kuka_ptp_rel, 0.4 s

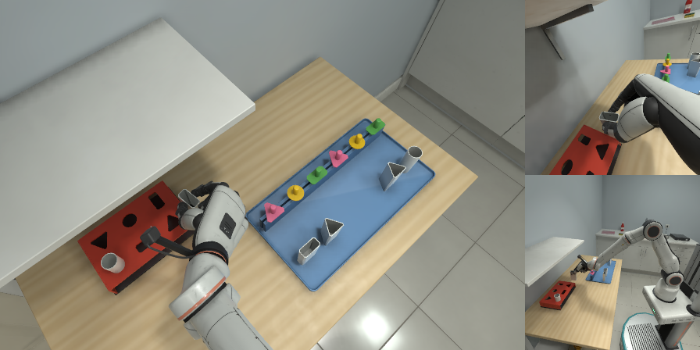R joints 13 29 105 92 -36 14, 763 -268 160, 74 -6 -67, -10 -99 -2, 9, tips 21 43 177, 22 84 179, 9 62 97, -14 58 86, -31 57 78. Torso joints 504. Base. Camera 464 -120 839, 26 -37 -89, -84 -55 -2

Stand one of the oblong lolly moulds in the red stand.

PTP_REL {A1 -5.77, A2 14.97, A3 -25.27, A4 27.36, A5 -14.03, A6 -14.28}
GRIP(0.0)
